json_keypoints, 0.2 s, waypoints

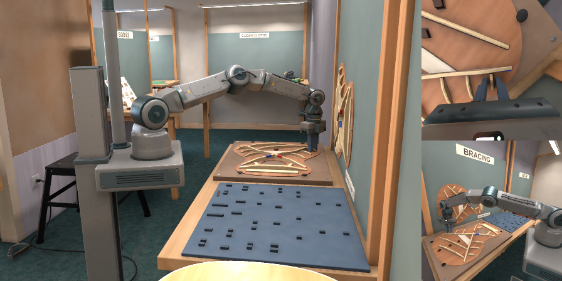R 741 172 34, 0 0 -100, 89 45 0, 20. Base. Camera 134 -1399 482, 10 97 -24, 99 -11 -3
{"arm": {"points": [741.1, 171.4, 154.5, 723.1, 162.7, 34.5, 758.7, 180.5, 34.4]}, "base": [0.0, 0.0, 0.000]}

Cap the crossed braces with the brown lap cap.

{"arm": {"points": [741.2, 171.3, 155.0, 723.3, 162.7, 35.0, 758.9, 180.5, 35.1]}}
